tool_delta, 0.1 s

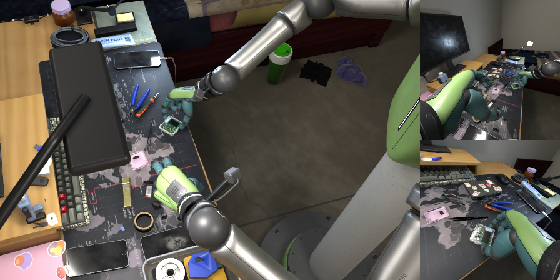R -32 1129 810, -22 91 -36, -84 1 54, 27, tips 15 18 124, 15 75 125, 6 45 63, -10 43 56, -22 42 51. L 2 901 499, 15 80 58, 83 22 -51, 69, tips 15 -5 125, 24 -89 125, 6 -89 125, -10 -40 66, -22 -39 59. Camera 1144, 6 83 55, 100 -7 0

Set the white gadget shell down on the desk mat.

R500500500500500500485t501515497i502485497m500500500r500499500l500500500 L500500500500500500499t500500500i500500500m500500500r500500499l501500499
